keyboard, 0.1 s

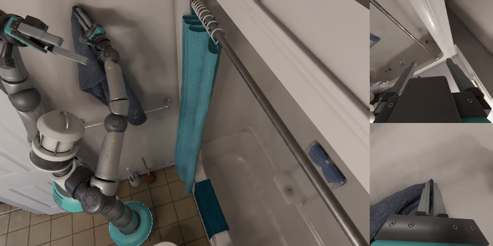R -437 469 858, -60 -39 70, 73 -63 27, 7. L -256 304 398, 91 6 -41, -14 -89 -43, 80. Camera 2347, -1 83 56, 100 1 0

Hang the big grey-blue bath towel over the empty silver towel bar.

R> f9 w1 q1 l1 x2
